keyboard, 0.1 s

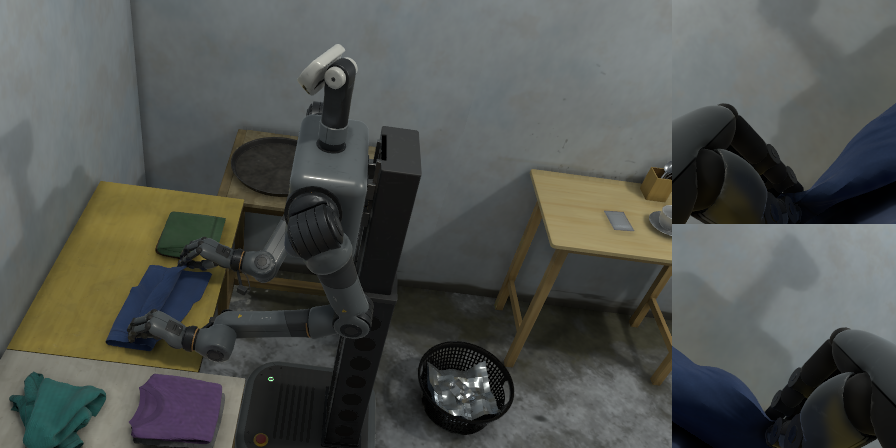R -269 1322 1320, -81 58 12, -57 -82 8, 0, tips 16 38 123, 24 51 125, 6 51 126, -13 48 121. L -349 1337 1076, -81 58 11, 58 81 -9, 0, tips 14 -37 123, 24 -52 125, 6 -53 126, -13 -47 121. Base. Camera 1384, 8 65 76, 99 -12 0

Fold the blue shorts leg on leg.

-
